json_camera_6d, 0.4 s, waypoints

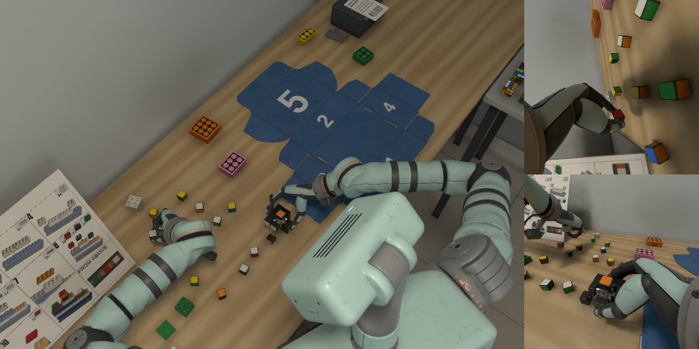R 46 103 1284, -42 84 34, -75 -54 39, 50, tips 10 8 104, 20 71 105, 6 71 105. L -250 140 1263, -63 49 60, 13 83 -54, 6, tips 14 -27 105, 13 -53 105, 6 -38 53. Base. Camera 1185, -1 -54 -84
{"right": {"position": [0.046, 0.103, 1.284], "rotation": [-0.510, 0.094, -0.855, -0.750, -0.536, 0.388], "gripper": 0.050, "thumb": [0.010, 0.008, 0.104], "index": [0.020, 0.071, 0.105], "middle": [0.006, 0.071, 0.105]}, "left": {"position": [-0.250, 0.140, 1.263], "rotation": [0.767, 0.260, 0.587, 0.130, 0.833, -0.538], "gripper": 0.006, "thumb": [0.014, -0.027, 0.105], "index": [0.013, -0.053, 0.105], "middle": [0.006, -0.038, 0.053]}, "base": [0.000, 0.000, 0.000]}

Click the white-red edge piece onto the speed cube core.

{"right": {"position": [0.034, 0.128, 1.284], "rotation": [-0.513, 0.091, -0.854, -0.748, -0.535, 0.393], "gripper": 0.035, "thumb": [0.016, 0.050, 0.091], "index": [0.019, 0.049, 0.102], "middle": [0.005, 0.051, 0.100]}, "left": {"position": [-0.250, 0.140, 1.263], "rotation": [0.767, 0.259, 0.587, 0.130, 0.833, -0.538], "gripper": 0.000, "thumb": [0.015, -0.038, 0.102], "index": [0.015, -0.042, 0.102], "middle": [0.006, -0.037, 0.053]}, "base": [0.000, 0.000, 0.000]}
